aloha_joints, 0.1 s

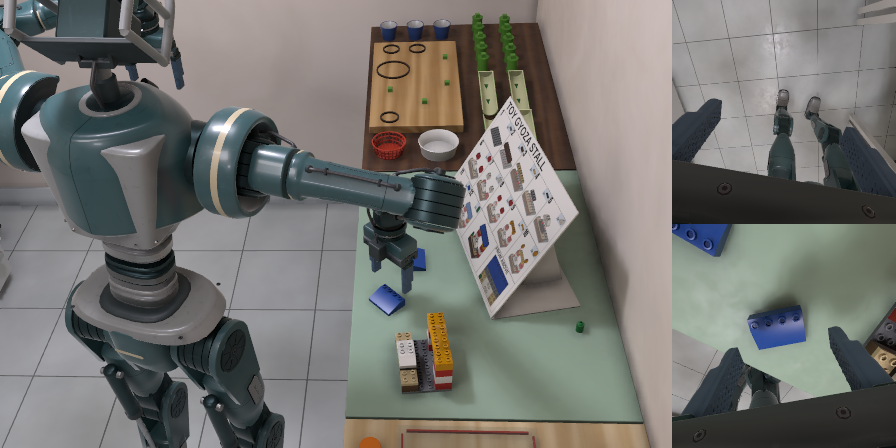R joints 49 89 -91 122 -117 56 68, 261 -396 81, -1 -1 -100, -45 -89 1, 80. L joints 101 51 -89 109 100 -97 59, 429 213 353, 0 0 -100, 0 -100 0, 110. Torso joints 506. Base. Camera -856 -801 1257, 69 32 -65, 37 -93 -6
[1.761, 0.889, -1.549, 1.902, 1.741, -1.691, 1.024, 1.00, 0.856, 1.560, -1.592, 2.133, -2.035, 0.985, 1.190, 0.72, 0.506, 0.000, 0.000, 0.000]

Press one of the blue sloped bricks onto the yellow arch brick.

[1.761, 0.890, -1.549, 1.902, 1.742, -1.691, 1.024, 1.00, 0.840, 1.503, -1.598, 2.093, -2.060, 0.976, 1.249, 0.72, 0.506, 0.000, 0.000, 0.000]
